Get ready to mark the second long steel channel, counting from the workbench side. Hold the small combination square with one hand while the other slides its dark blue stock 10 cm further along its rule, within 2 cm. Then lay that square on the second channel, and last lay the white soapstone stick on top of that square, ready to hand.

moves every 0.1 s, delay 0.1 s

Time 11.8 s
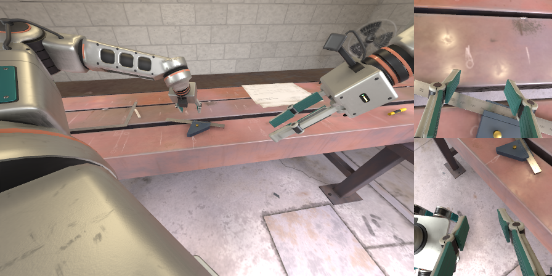C542 R546553321443580519532500595051e623541245 L480586398505582557600500492077e396514344

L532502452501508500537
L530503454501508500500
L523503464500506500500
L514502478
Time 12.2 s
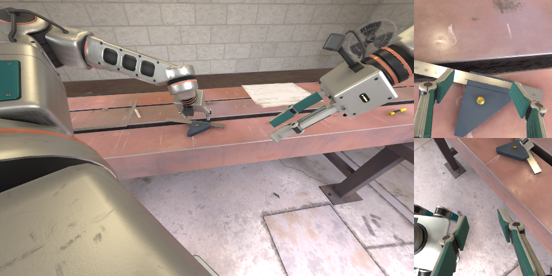C542 R546553321443580519532500595051e622541245 L490587383510581558598500483114e403509346

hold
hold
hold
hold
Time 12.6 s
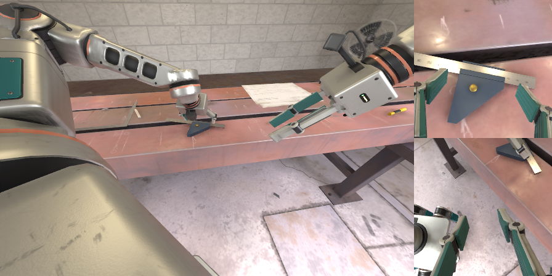C542 R546553321443580520532500595051e622541245 L492587380511581557598500481114e405509346

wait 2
L500507502e500507503
L500514504
L500519505
L501519505
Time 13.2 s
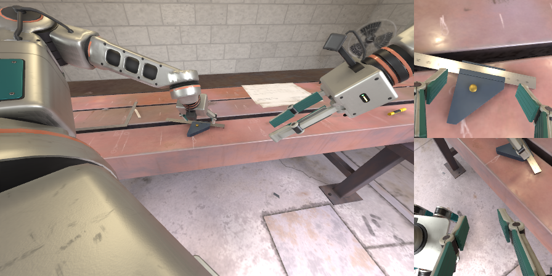C542 R546553321443580520532500595051e623541245 L492589381511582557598500481114e405510347

L501516505
L501514504
L500510503
hold
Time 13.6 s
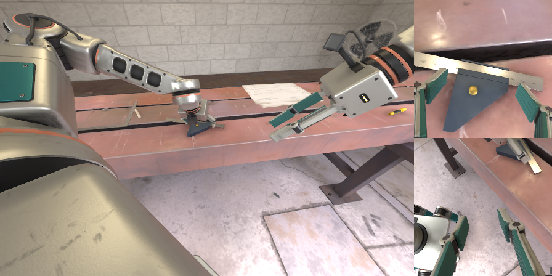C542 R546553321443580520532500595051e622541245 L492594382511582557598500481114e406513348

hold
L500500500500501500463
hold
hold
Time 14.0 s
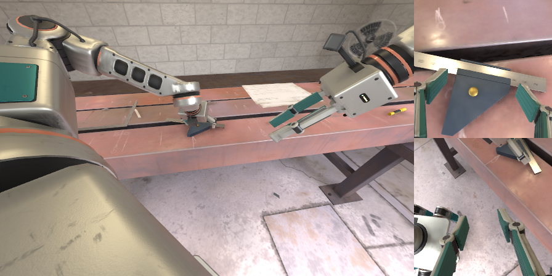C542 R546553321443580520532500595051e623541245 L492596383511581557598500481114e406513348

L500500500500500500500
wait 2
L500498500
L500487500500498500500
L498475503500496500500
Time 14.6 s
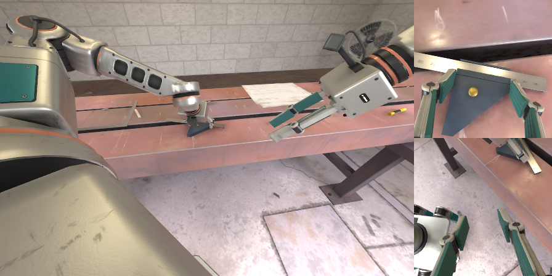C542 R546553321443580520532500595051e623541245 L492596382511582557598500481090e406513348

L488469516501493500500
L476471531500491500500
L465482545500490500500
L459491553500490500500e474513492
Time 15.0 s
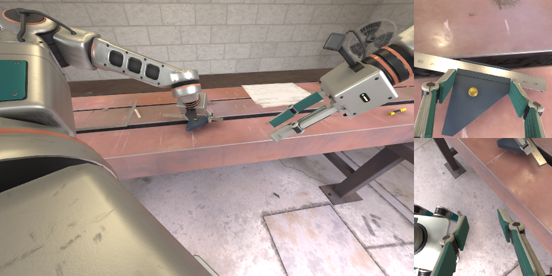C542 R546553321443580520532500595051e622541245 L488587388507582557599500488090e401511346

L457497555501490501500e478515494
L457498556501490501500
L457499556501490501500
L457501556501490500500
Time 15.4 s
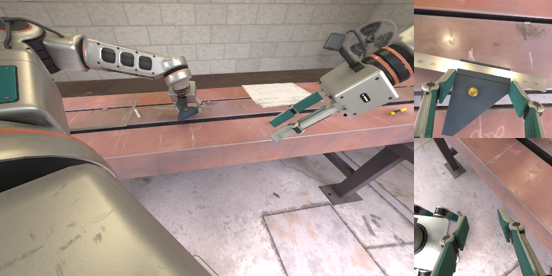C542 R546553321443580520532500595051e622541245 L475586405501582557600500499090e395515343

L460506552501490500500
L464512545501490500500
L476520531501491501500
L487524517501493501500
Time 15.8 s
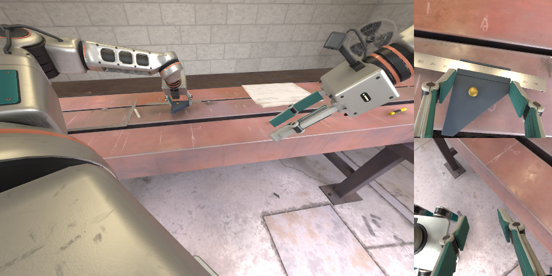C542 R546553321443580520532500595051e622541245 L462588422495582557600500510090e394518344

L496522506
L500517501e503507505
L500510499
hold
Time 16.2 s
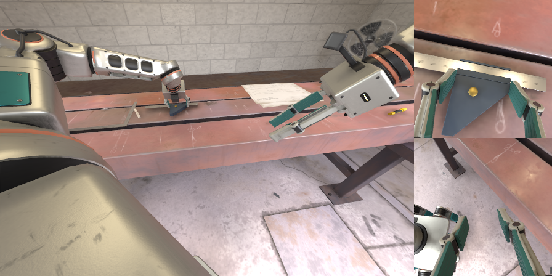C542 R546553321443580520532500595051e622541245 L460594424491581558599500514090e396519345

hold
hold
hold
hold
L500499500500500500500
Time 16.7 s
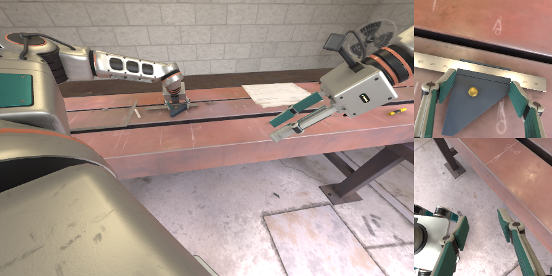C542 R546553321443580520532500595051e622541245 L460596424492581558599500514090e395520345

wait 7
L500500500500500500518
hold
hold
hold
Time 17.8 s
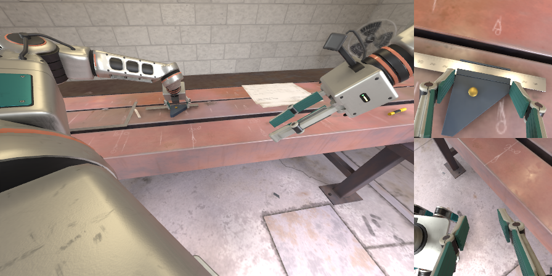C542 R546553321443580520532500595051e622541245 L460595425492581558599500514103e395520345

hold
hold
L500497499
L501485495500499500500
L498473491500497500487
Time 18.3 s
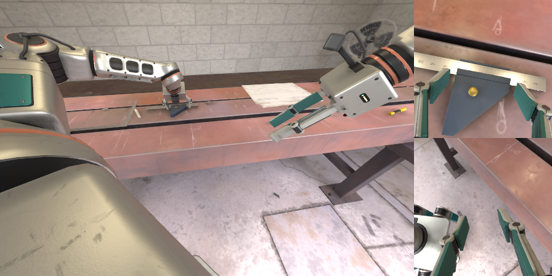C542 R546553321443580520532500595051e622541245 L460595424492581557599500515108e395520345

L487463486500493500500
L471464482499488500472
L453474482499486500500
L440485483499486500479
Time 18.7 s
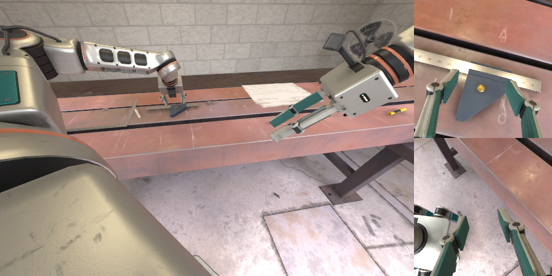C542 R546553321443580520532500595051e622541245 L455585420488581557598500522078e392517343

L433495484499487500500e455532474
L430499485499487500479e456544473
L429501484499487501500
L433502485499488501479
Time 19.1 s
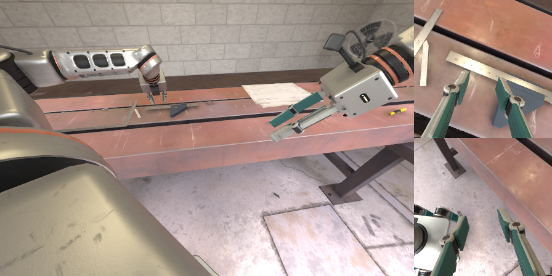C542 R546553321443580520532500595051e623541245 L435582415481582554594499535044e379525335

L447504488499490501500
L463506492499492501500
L475506495499494501500e492519492
L479505496500495501500e493507493
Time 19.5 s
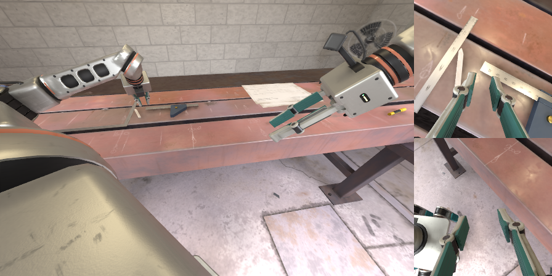C542 R546553321443580520532500595051e622541245 L418583411475582551589499545026e369546327

L479504497500495501500e492501492
L479505497500496501500e492500492
L481507498500495501497e493501492
L482514500500494501500e496501495
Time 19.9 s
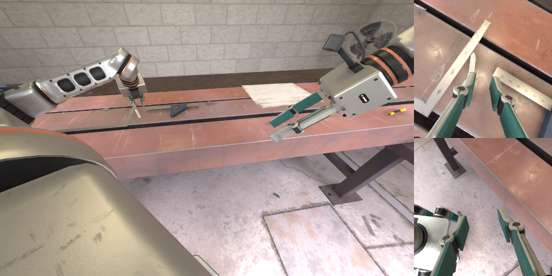C542 R546553321443580520532500595051e623541245 L412585411473582550587500549026e367547325

L483518501500492500500
L488516502
hold
hold
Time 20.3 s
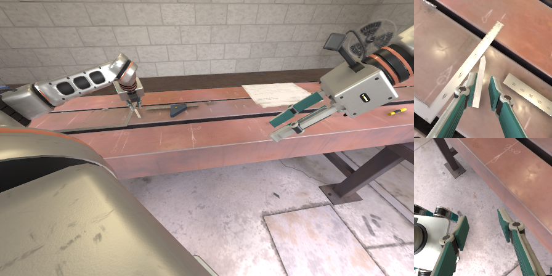C542 R546553321443580520532500595051e623541245 L407589411469582548584500555023e366547323

hold
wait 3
L497507503
L495513506500499500500
L493519507
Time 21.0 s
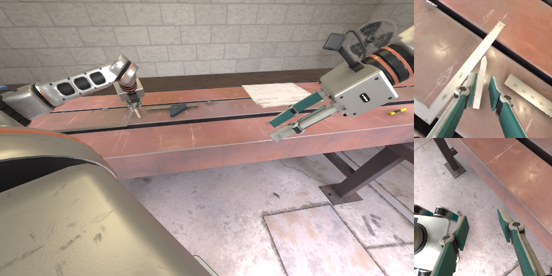C542 R546553321443580520532500595051e622541245 L406590411469582548583500555023e366547323

L495519507
L497513504
L498507502
hold
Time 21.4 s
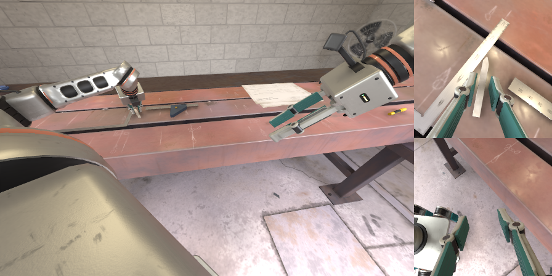C542 R546553321443580520532500595051e622541245 L405596413468582547583500556023e366547323

L500501500500500500477
hold
hold
hold
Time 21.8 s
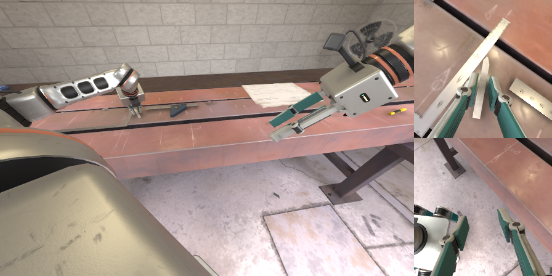C542 R546553321443580520532500595051e622541245 L405596413468582547583500556012e366547323

L500498500500501500500
L500492500500503500500
L500485500500507500500
L501480500500513500500
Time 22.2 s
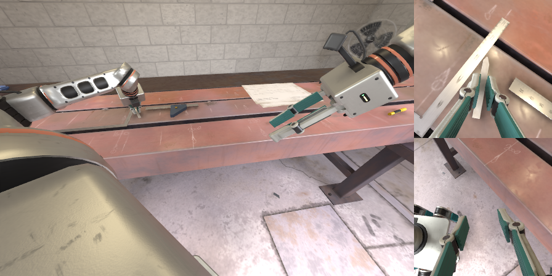C542 R546553321443580520532500595051e622541245 L405596413469582547583500555011e366548323

L501480500500518500500
L501483501500522500500
L502486502500524500500
L503489502500525500500
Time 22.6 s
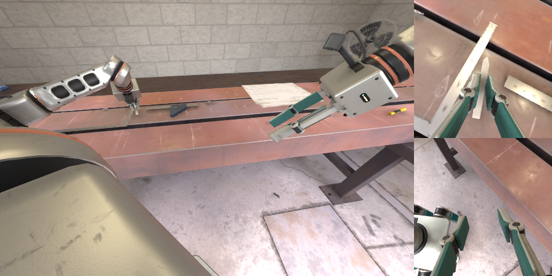C542 R546553321443580520532500595051e622541245 L405589414479582553593500537011e363553318

L504490503501526500500
L506492503501526500500
L508493504501526500500
L510494505500525500500
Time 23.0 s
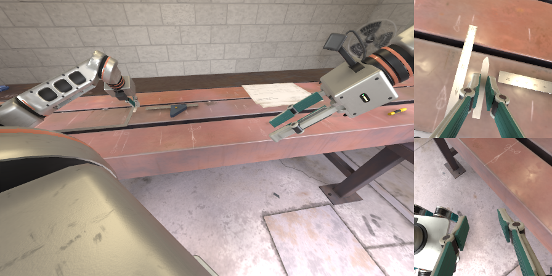C542 R546553321443580520532500595051e622541245 L406586414492582556599500513011e361556314

L512494506500525500500
L513495508500525499500
L515496509500525499500
L517497510500525499500
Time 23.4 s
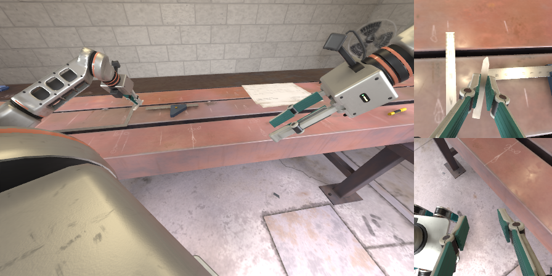C542 R546553321443580520532500595051e622541245 L410584416510582556598500482011e361558313

L519498510500525500500
L520499510501526500500
L519499510501526500500
L519499510501526499500
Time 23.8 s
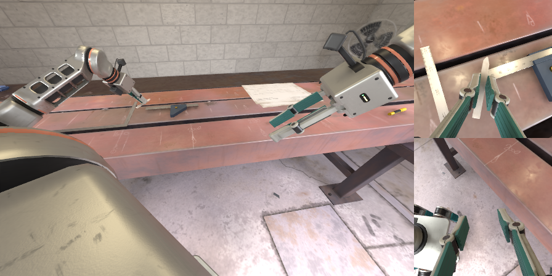C542 R546553321443580520532500595051e622541245 L416584419523583551591500459011e362556315

L518499510500525499500
L519500510500525499500
L519501510500525500500
L518502509501525500500
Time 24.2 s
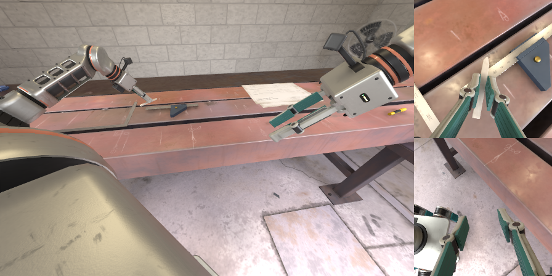C542 R546553321443580520532500595051e622541245 L422584422537582543576500435011e364552320

L516502509501525500500
L513503507500525500500
L511504506500525500500
L509506504500525500500
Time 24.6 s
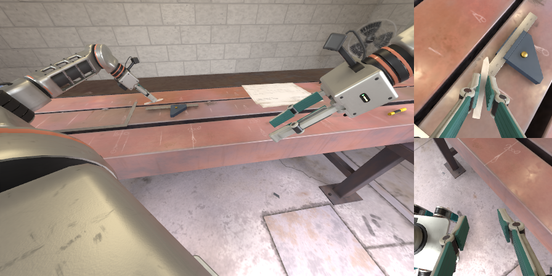C542 R546553321443580520532500595051e623541245 L427584425547582531555500416011e369544326

L507507503500525500500
L505509502500525500500
L503510500500524500500e526484521
L502508500501517500500
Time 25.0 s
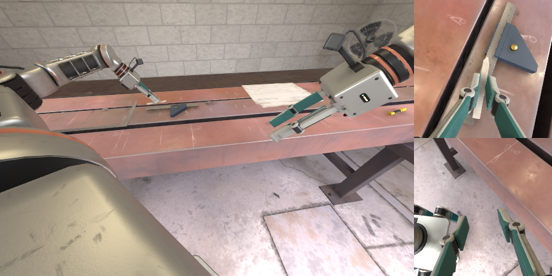C542 R546553321443580520532500595051e623541245 L430587426554582516530499405011e375535333

hold
hold
L500499500
hold
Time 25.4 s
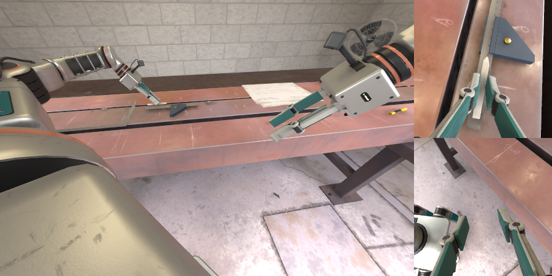C542 R546553321443580520532500595051e622541245 L430588426556582509515500401011e379533337

hold
L500506500
L501511500
L501515500
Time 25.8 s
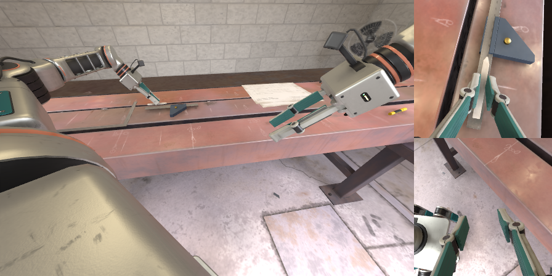C542 R546553321443580520532500595051e622541245 L430589426556582509515500401011e380533337

L501514501
L500509501
hold
hold
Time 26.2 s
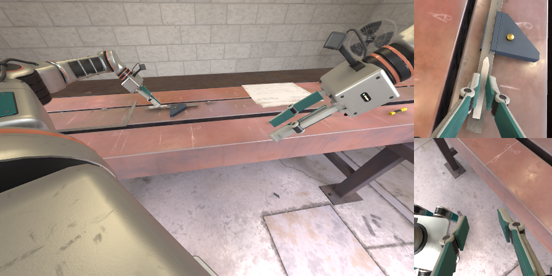C542 R546553321443580520532500595051e622541245 L430593426556582509515500401011e380534337

hold
hold
L500500500500501500523
hold
hold
